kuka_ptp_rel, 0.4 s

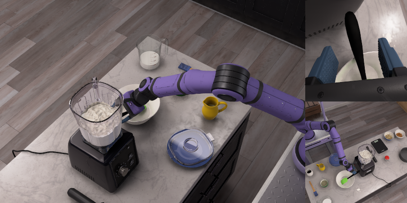R joints -38 54 -30 88 100 33 39, 984 237 152, 51 46 -73, 86 -25 44, 65. Camera 209 1045 1574, 38 -51 -77, -81 -59 -1

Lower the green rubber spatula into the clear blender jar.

PTP_REL {A1 -0.08, A2 0.34, A3 0.16, A4 -0.43, A5 -0.04, A6 -0.25, A7 0.26}
